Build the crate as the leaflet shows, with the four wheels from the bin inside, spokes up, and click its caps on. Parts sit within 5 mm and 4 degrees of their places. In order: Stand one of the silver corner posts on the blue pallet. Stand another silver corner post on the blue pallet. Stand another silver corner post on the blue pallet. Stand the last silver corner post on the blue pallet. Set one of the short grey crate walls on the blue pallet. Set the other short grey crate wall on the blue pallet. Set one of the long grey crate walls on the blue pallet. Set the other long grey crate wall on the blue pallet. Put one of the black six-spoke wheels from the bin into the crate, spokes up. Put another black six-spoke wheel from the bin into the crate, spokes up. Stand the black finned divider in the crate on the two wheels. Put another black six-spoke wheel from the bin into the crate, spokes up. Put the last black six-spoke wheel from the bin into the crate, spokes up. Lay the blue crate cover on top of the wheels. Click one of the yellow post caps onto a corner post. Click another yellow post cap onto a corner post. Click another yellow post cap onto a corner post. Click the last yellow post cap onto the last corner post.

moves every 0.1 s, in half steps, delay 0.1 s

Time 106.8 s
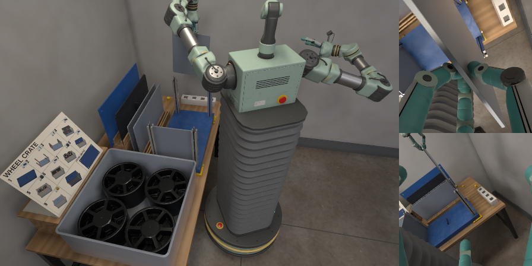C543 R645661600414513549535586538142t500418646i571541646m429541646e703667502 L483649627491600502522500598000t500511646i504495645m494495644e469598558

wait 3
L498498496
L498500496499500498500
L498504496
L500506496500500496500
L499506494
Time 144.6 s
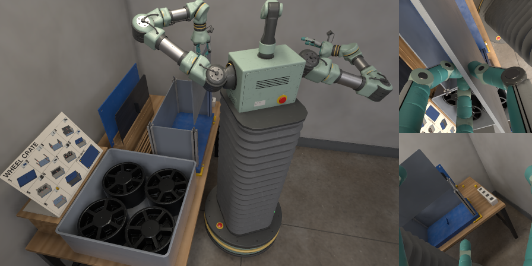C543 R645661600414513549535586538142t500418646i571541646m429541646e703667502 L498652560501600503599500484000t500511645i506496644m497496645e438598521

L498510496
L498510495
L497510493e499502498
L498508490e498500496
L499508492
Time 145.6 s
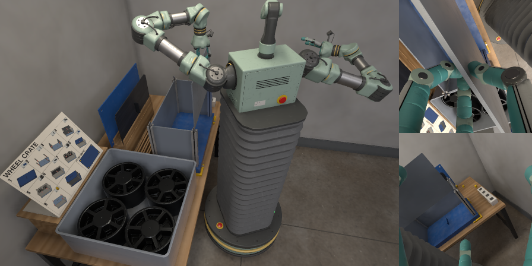C543 R645661600414513549535586538142t500418646i571541646m429541646e703667502 L498657560501600504599500484000t500511645i506496644m497496645e437600522

hold
hold
hold
hold
hold
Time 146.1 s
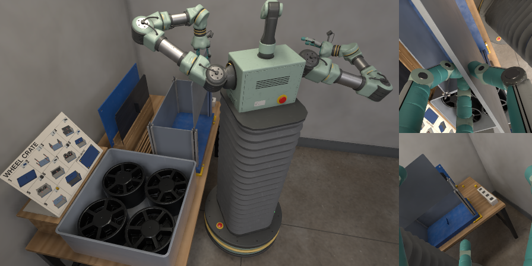C543 R645661600414513549535586538142t500418646i571541646m429541646e703667502 L498657560501600504599500484000t500511645i506496644m497496645e437601522

L499500498
L501502497
L501506497
L500508496
L498510496
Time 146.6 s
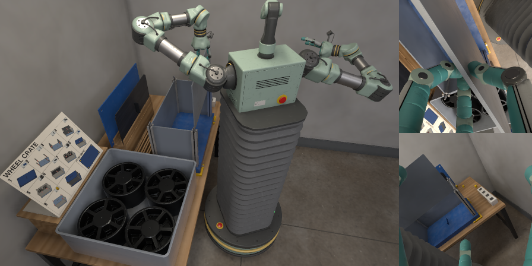C543 R645661600414513549535586538142t500418646i571541646m429541646e703667502 L498659560501600503599500484000t500511645i506496644m497496645e437601523

L496510495
L496508495
L496508495
L496510495
L498512495
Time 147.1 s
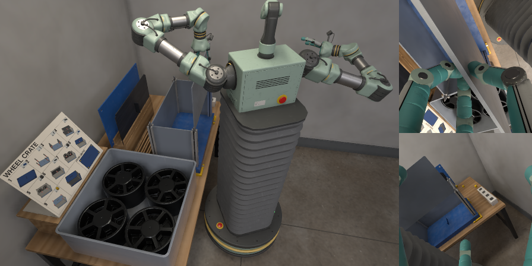C543 R645661600414513549535586538142t500418646i571541646m429541646e703667502 L498661560501600504599500484000t500511645i506496644m497496645e436602523

L498512496
L498510496
L499510498
hold
L498502496
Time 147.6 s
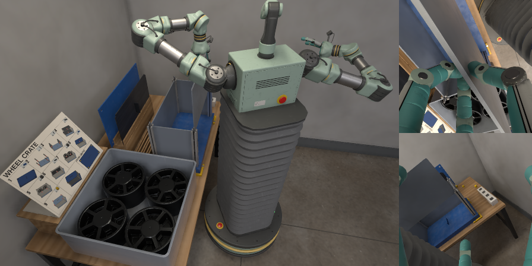C543 R645661600414513549535586538142t500418646i571541646m429541646e703667502 L497664560501600503599500484000t500511645i506496644m497496645e435604523

hold
hold
hold
hold
L500510500
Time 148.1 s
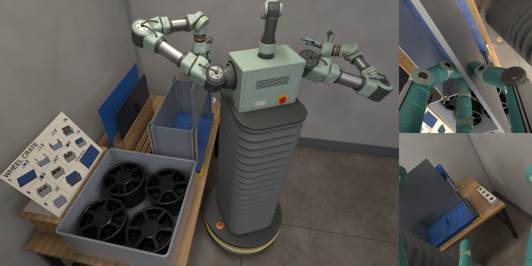C543 R645661600414513549535586538142t500418646i571541646m429541646e703667502 L497665559501600504599500484000t500511645i506496644m497496645e435605523

L501524502498500501500
L501534502496500502500
L502536504
L502538504496500502500
L501538502
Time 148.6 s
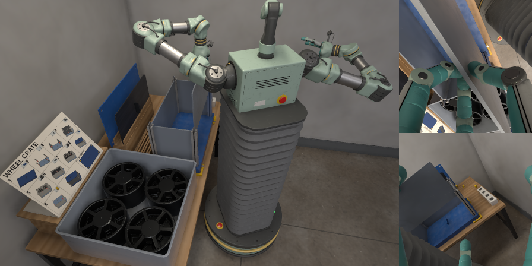C543 R645661600414513549535586538142t500418646i571541646m429541646e703667502 L498671561500600502599500484000t500511645i506496644m497496645e436608527

L501538502
L498540501498500501500
L498548501
L499558498
L499564498
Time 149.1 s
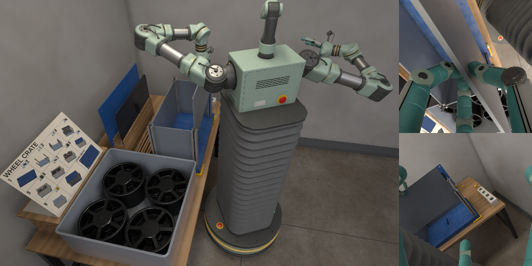C543 R645661600414513549535586538142t500418646i571541646m429541646e703667502 L498681561499600500599501484000t500511645i506496644m497496645e436613531

L498566496e498536516
L498566496e498536516
L498568496e498538516
L498568496
L498568496
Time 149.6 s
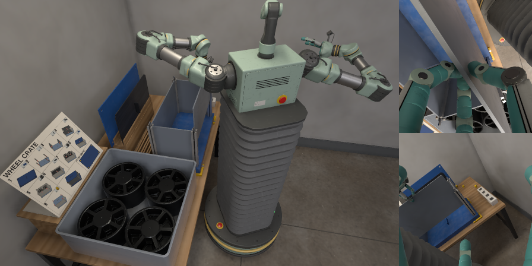C543 R645661600414513549535586538142t500418646i571541646m429541646e703667502 L498695561499600500599501484000t500511645i506496644m497496645e435620534

L498566496
L499566498
L498566496
L498568496
L498568496
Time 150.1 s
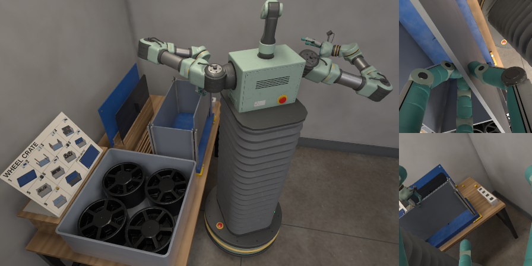C543 R645661600414513549535586538142t500418646i571541646m429541646e703667502 L498711561499600500599501484000t500511645i506496644m497496645e436631538

L498568496
L498566496
L498564496
L499554498
L499544498
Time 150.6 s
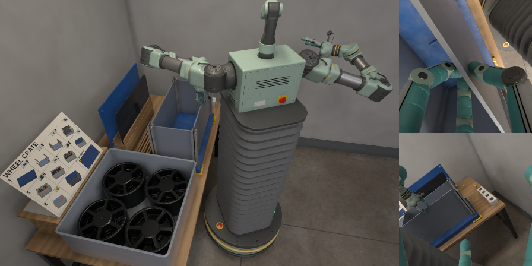C543 R645661600414513549535586538142t500418646i571541646m429541646e703667502 L498726561499600500599501484000t500511645i506496644m497496645e436641540

L499532498
L498526496
L498516496
hold
hold
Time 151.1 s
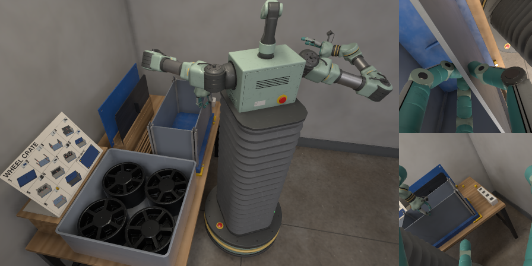C543 R645661600414513549535586538142t500418646i571541646m429541646e703667502 L498731561499600500599501484000t500511645i506496644m497496645e437645541

hold
Lt500478487i476514481m525516478
Lt500492496i491505495m509506494
L497498499t500501500i501500500m499500500
L498492496t500502500i502499500m498499500
L498472496t500503500i502499500m498499500
L498444496t500503499i503498499m497499499
L499410498t500513500i511494501m484492500
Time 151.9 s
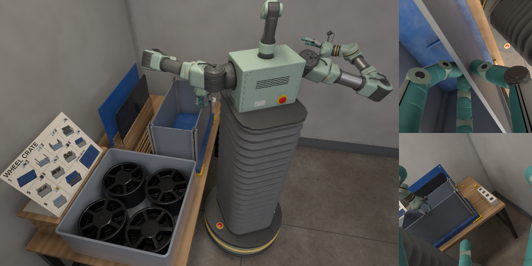C543 R645661600414513549535586538142t500418646i571541646m429541646e703667502 L498727561499600500599501484008t500516646i509494644m493494646e437642540

L499386498t500520500i520489502m476488500e494416487
L499370498t500525501i525486503m473486501e494408481
L499362498t500526501i527485502m474486501e493406475
L498360496t500525500i524486500m476487500e498410470
L498360496t500515500m484491500
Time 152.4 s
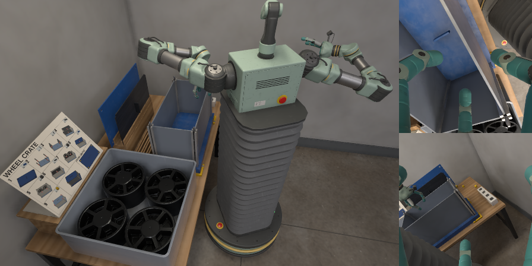C543 R645661600414513549535586538142t500418646i571541646m429541646e703667502 L498702562499600501599501484082t500551647i541476647m459476647e435625536

L498364496
L499372498
L499394498
L499420498
L498452496
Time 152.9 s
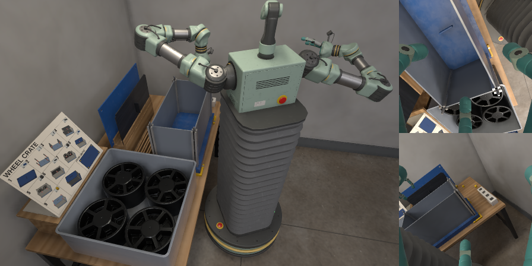C543 R645661600414513549535586538142t500418646i571541646m429541646e703667502 L498677562499600500599501484099t500558647i550471646m450471647e436610530

hold
hold
hold
hold
B498500504
B493499517
